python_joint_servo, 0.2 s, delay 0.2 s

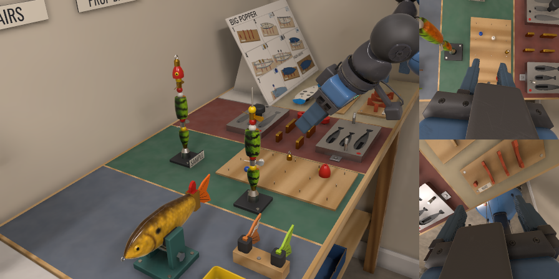R joints -31 23 88 0 -110 31, 496 32 122, 0 0 -100, 0 -100 0, 94. L joints 54 -4 120 25 -86 -38, 399 497 156, 60 12 -79, 19 -98 -1, 36. Torso joints 787. Base. Camera -66 1063 489, 73 -51 -46, -59 -80 -6
right.servo_j([-0.537, 0.394, 1.530, 0.000, -1.924, 0.537])
right.gripper.move(0.094)
left.servo_j([0.945, -0.072, 2.094, 0.432, -1.506, -0.666])
left.gripper.move(0.036)
torso.move(0.787)
base.move(0.000, 0.000, 0.000)

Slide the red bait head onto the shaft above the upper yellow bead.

right.servo_j([-0.538, 0.395, 1.528, 0.000, -1.923, 0.537])
left.servo_j([0.866, -0.203, 1.955, 0.458, -1.273, -0.787])
